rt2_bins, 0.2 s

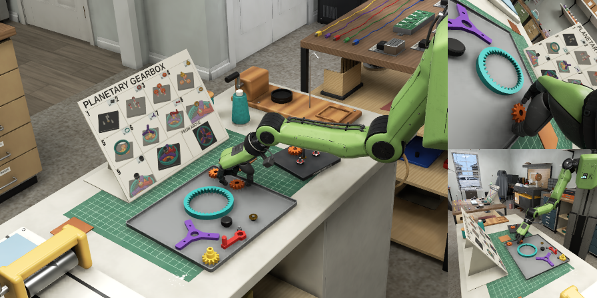R 612 -245 19, 5 -27 -96, 99 17 0, 30, tips 15 16 124, 15 78 125, 6 43 74, -10 41 66. Base. Camera 97 1214 1060, 30 -80 -52, -95 -32 -6

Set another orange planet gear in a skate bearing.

0 128 128 128 128 128 128 195 128 132 128 128 124 128 128 128 128 128 128 128 128 128 128
